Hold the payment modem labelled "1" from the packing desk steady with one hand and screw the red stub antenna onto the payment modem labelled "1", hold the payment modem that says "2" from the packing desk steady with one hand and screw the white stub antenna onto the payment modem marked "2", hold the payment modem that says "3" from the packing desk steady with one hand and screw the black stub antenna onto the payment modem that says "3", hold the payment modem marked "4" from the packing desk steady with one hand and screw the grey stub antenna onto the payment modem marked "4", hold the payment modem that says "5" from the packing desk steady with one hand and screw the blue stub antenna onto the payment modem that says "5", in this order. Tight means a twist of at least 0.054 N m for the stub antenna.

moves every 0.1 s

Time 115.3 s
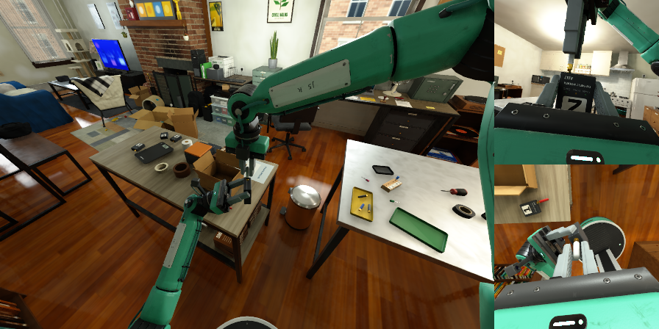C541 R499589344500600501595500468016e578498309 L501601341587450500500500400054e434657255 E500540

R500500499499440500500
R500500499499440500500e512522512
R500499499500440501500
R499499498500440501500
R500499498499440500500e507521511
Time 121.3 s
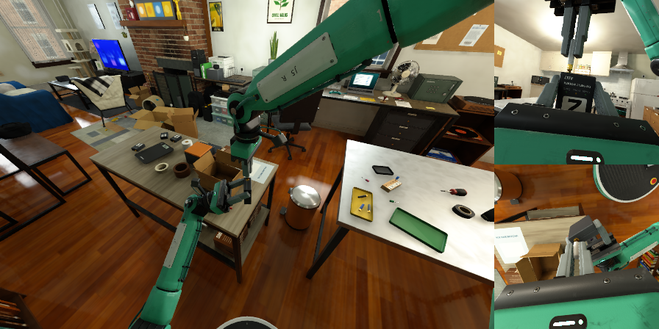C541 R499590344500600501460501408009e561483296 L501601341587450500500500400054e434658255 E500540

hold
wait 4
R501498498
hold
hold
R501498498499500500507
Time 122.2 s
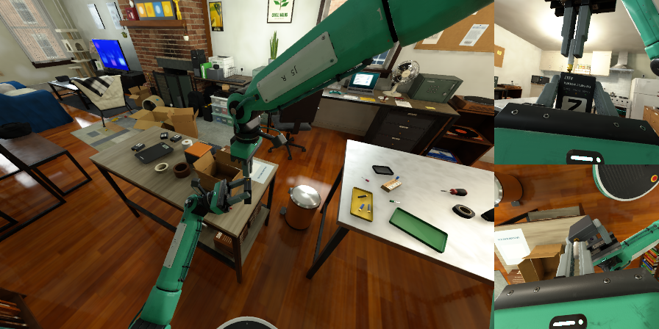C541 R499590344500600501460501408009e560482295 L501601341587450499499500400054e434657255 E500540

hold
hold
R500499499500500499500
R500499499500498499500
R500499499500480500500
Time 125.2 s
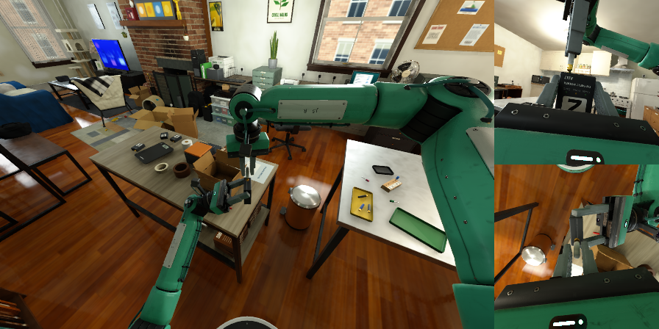C541 R499589344501600500403501474016e590531324 L501601341587450500500500400054e434657255 E500540

R500499499499440500500
R500499499499442500500e500511503
R500500499500461500500
R500499498500484500500
R500499498
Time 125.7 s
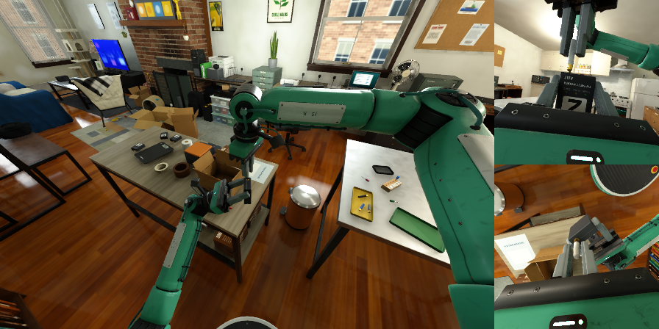C541 R499589344500600500451500413016e591535325 L501601341587450500500500400054e434657255 E500540

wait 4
R499500499
hold
hold
hold
R500499499500500500494
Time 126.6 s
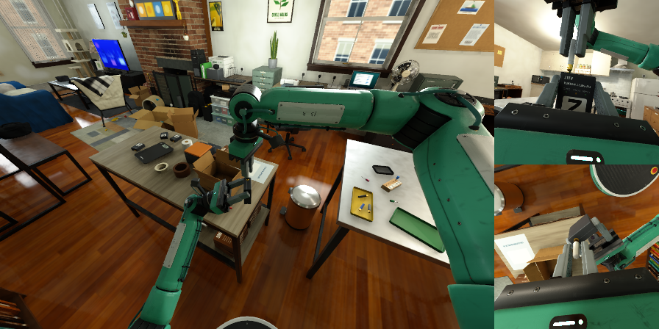C541 R499589344500600500451500413016e590535325 L501601341587450500500500400054e434657255 E500540

hold
R500499499500500500497
hold
hold
R500500498501500500497
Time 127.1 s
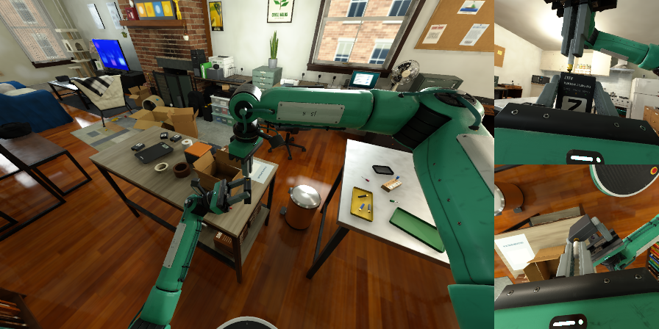C541 R499589344500600500451500413009e590535325 L501601341587450500500500400054e434657255 E500540

R500500498501509500500
R500499499500531500500
R500499499500550500500e498491498
R500499498501557500500
R500499498501559500500
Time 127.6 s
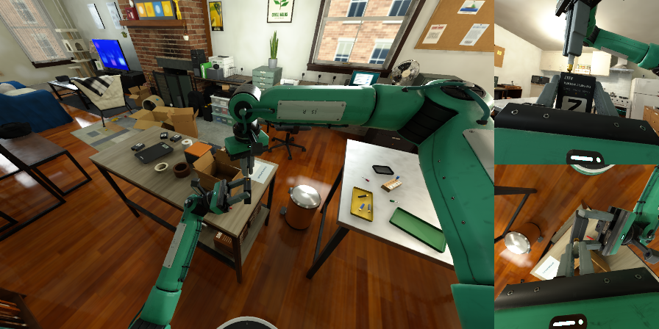C541 R499589344501600501405501468009e590532324 L501601340587450499499500400054e434657255 E500540

R500499498500559500500e498488497
R500499499500558500500
R500500498501558500500
R500500498501559500500e497487496
R500499498500559500500
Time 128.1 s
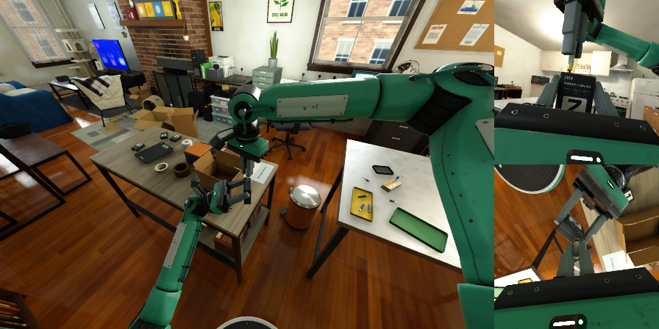C541 R499589344500600500421500561009e589525322 L501601340587450499499500400054e434657255 E500540

R500499498500559500500e496485495
R500499498501559500500
R500499498501558500500
R500499499500558500500e494484494
R500499499500559500500
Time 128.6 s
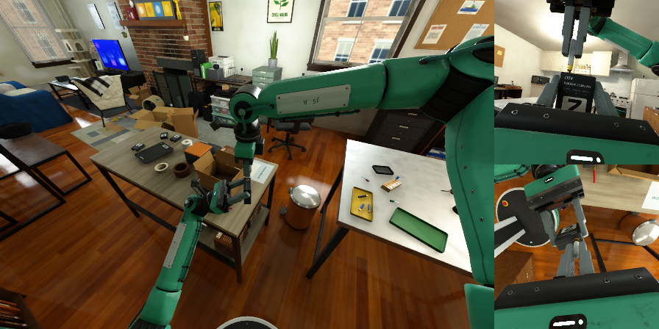C541 R499589344500600500528500596009e587517319 L501601341587450500500500400054e434658255 E500540

R499499498501559500500
R500499498501559500500e491482492
R500499499500558500500
R500499499500558500500
R500499499500559500500e488481490
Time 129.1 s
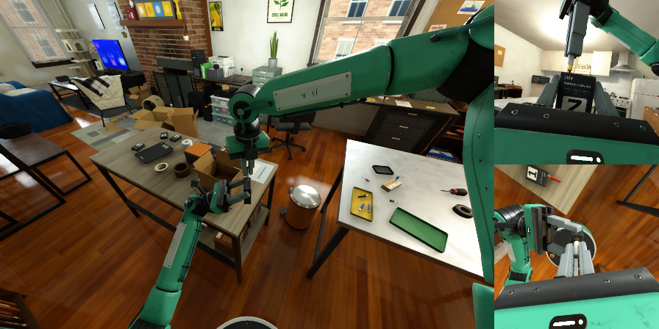C541 R499589344500600500598500520009e584507314 L501601341587450500500500400054e434657255 E500540

R500499499500559500500
R500498498501559499500
R500499499501559499500
R500499499500558500500e482479487
R501499499500558500500
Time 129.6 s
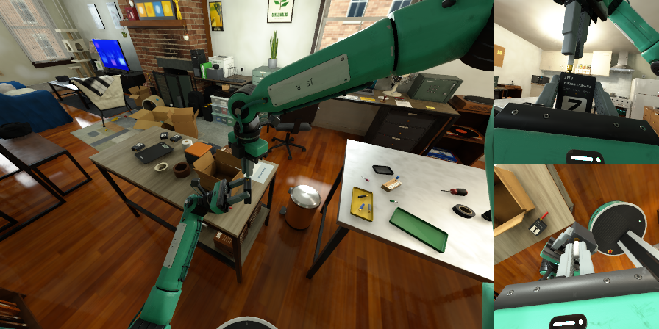C541 R499589344500600500563500422009e576495307 L501601341587450500499500400054e434658255 E500540

R501499499501559499500
R500499499501559499500
R500499498500559500500
R500498499500550500504
R501499499500527500500
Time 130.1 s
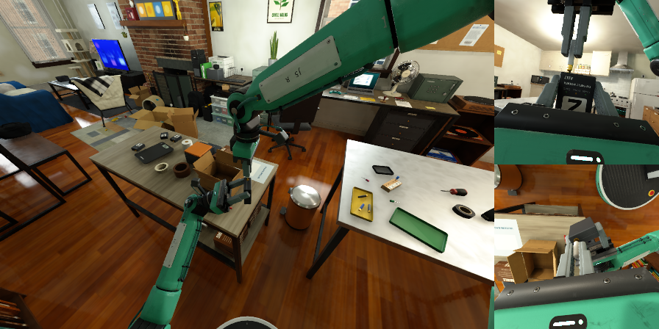C541 R499589344500600500470501405009e564485298 L501601341587450499499500400054e434657255 E500540

R501499499500508500500
hold
hold
hold
hold
R500499498500505500500
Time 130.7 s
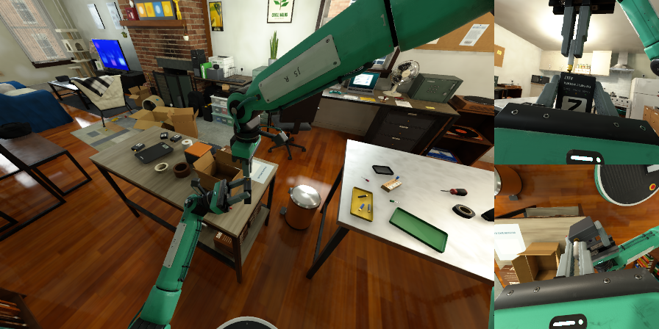C541 R499589344500600501468501405009e563484297 L501601341587450499499500400054e434657255 E500540

R501499499500509500500
R501499499500507499500
hold
R500499498
hold
hold
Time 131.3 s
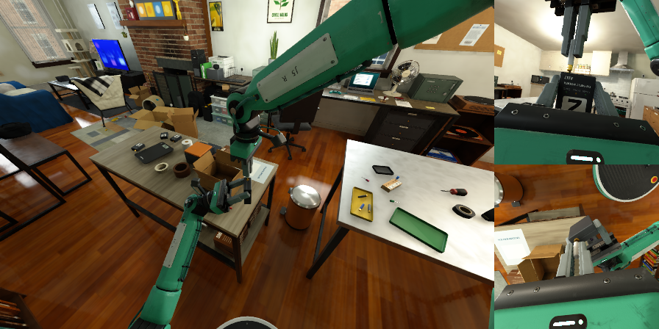C541 R499589344501600501460501408009e562483296 L501601341587450499499500400054e434657255 E500540

hold
R500499499500500500519
hold
hold
hold
R501499498
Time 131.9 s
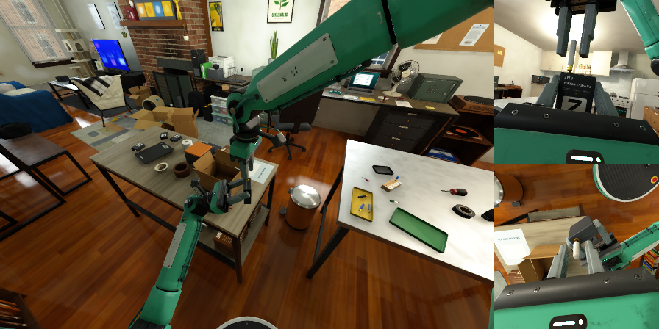C541 R499589344501600501460501408028e562483296 L501601341587450500500500400054e434657255 E500540

hold
R500497499
R500493499
R502489499500499500500
R504485499500497500500
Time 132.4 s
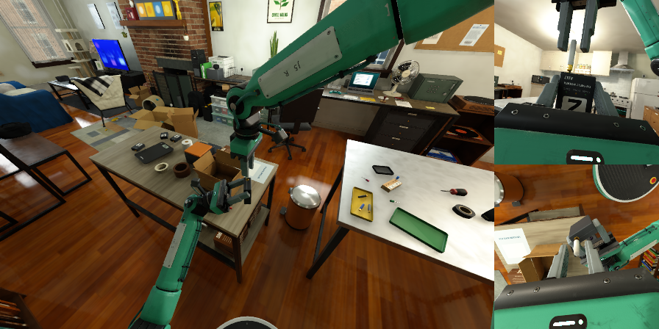C541 R499586344501600501461501408028e563482295 L501601341587450500500500400054e434657255 E500540

R511485501500493500496 L498500498
R520489503500486500500 L493501499
R531498506499477500500 L487501500499501501500
R541508508499470500500 L481500502496503502500
R548515510499464500500e557528517 L476498505492506505500
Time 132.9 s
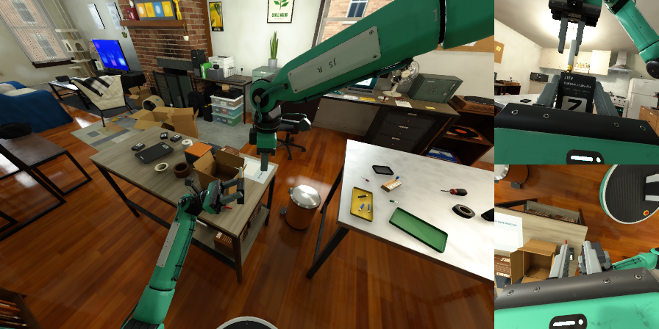C541 R515585348501600500499500400024e577485297 L494602341588452499497496400054e430657255 E500540

R551519510499461500500e572546522 L473496508487509509500
R553521511500460500500e575558520 L472493512482512514500
R554522512500460500500e564552509 L472491516478515519500
R554521511500460500500e556549501 L471492519476515523500
R553521510500460500500e548544496 L469496520475514526500
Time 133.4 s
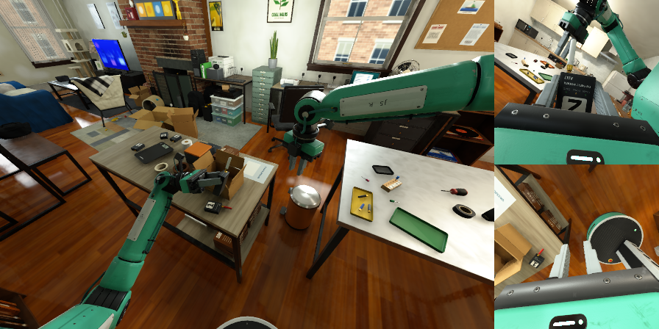C541 R540595354500600500562500421024e613511303 L480598349597476491482460410054e403646270 E500540

R553521510500459500500e540536491 L468501521477511528500
R553520511500459500500e533529488 L467504522480506530500
R553521511500460500500e530527487 L466508524483500532500
R553521511500460500500e526525487 L465511525486495534500
R553521511500459500500e523524487 L465513525489489534500
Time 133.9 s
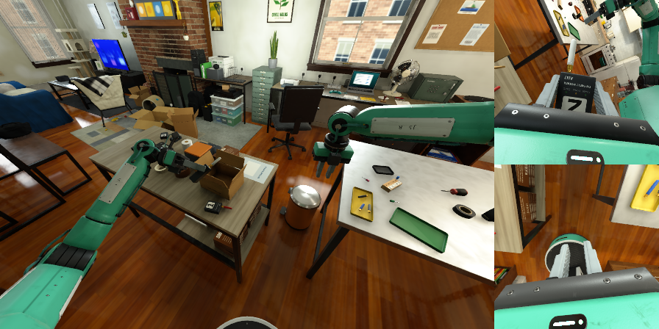C541 R572608361500600499600500492024e632527295 L460603363594532485515426435054e381620288 E500540

R553520511501459500500e523529487 L465515525493483533500
R553520511501459500500e522533487 L466516525496478532500e479468505
R554521511500459500500 L468516525497474531500
R554521511500459500500 L469517524499471528500
R553520512501459500500 L469517523501470526500
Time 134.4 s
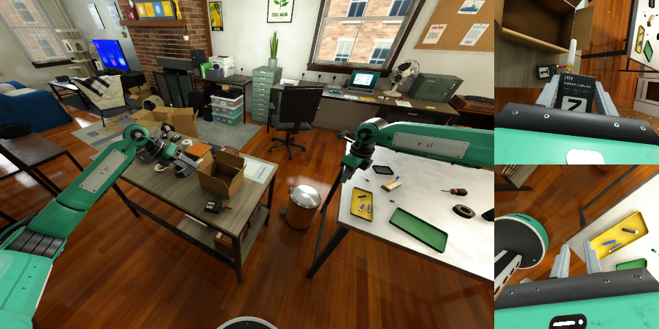C541 R598619367500600500582500557024e643541288 L444611375566574514572444459054e369604290 E500540

R553521512501459500500 L470517521501468524500
R553521512500459500500 L472517519502467522500
R553521511500460500500e501511501 L472518518503466521500
R552520512501460500500 L473520517503466520500
R549521511501462500500 L475524515503468518500
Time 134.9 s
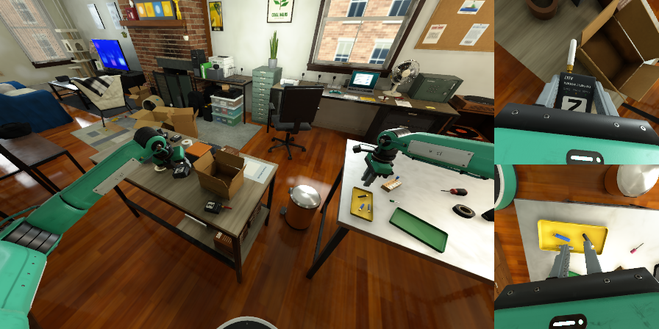C541 R627631374500600500522500598024e646549285 L428621386513590541597481512054e367598292 E500540

R542524509501467500500 L478528512503471516500
R532525507501474499500 L483534508502477513500
R522523504500482499500 L488541505501483509500
R512518502500490500500 L494548502501490505500
R504513500501496500500 L498553500501495502500
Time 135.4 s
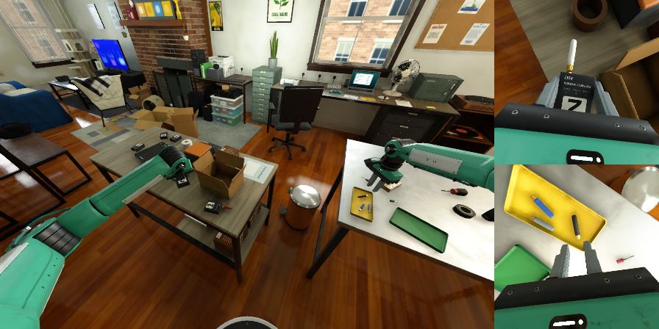C541 R643644377499600500480500598024e645557288 L419644391477588542587500549054e374605295 E500540

R500507499 L502553501
L504551503
L505545505
L506538506
R499499499 L506530505
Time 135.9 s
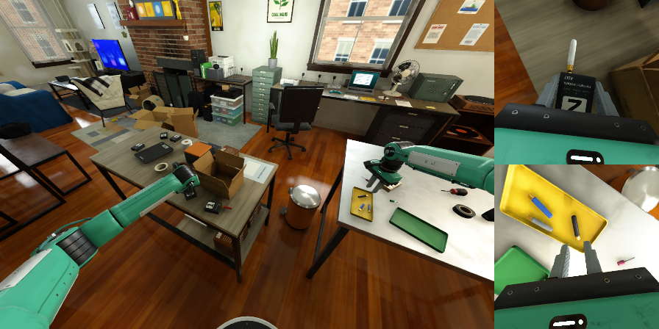C541 R643646378500600501479499598024e645558289 L422668394476587542587500549054e381614294 E500540

L504523503
L502516501
L500510499
L500506499
L500504499
